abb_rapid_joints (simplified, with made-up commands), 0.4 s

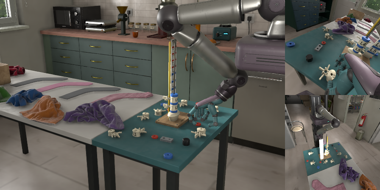R joints -7 99 -24 125 -29 -89 36, 287 -12 35, -4 34 -94, 100 5 -2, 29, tips 16 17 107, 16 77 108, 6 43 75, -10 40 66, -21 39 60. Torso joints 792. Base. Camera -64 1127 561, 45 -83 -32, -88 -47 -1
MoveAbsJ [-7.1,98.8,-24.2,124.9,-28.9,-89.5,36.1], v10, fine, tool0;
g_MoveTo 28.7;
Set_thumb [16.4,16.6,106.9];
Set_index [16.1,77.1,107.9];
Set_middle [6.5,43.4,74.5];
Set_ring [-9.7,40.0,66.0];
Set_little [-21.4,39.0,59.5];
Set_torso [792.3];
Set_base [0.0,0.0,0.0];

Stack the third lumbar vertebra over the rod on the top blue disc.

MoveAbsJ [-6.7,100.2,-23.4,122.7,-27.9,-88.8,35.7], v30, fine, tool0;
g_MoveTo 28.2;
Set_index [16.1,77.2,107.9];
Set_middle [6.5,43.4,74.6];
Set_ring [-9.8,40.0,66.0];
Set_little [-21.1,39.0,59.6];
Set_base [-0.1,0.0,0.0];
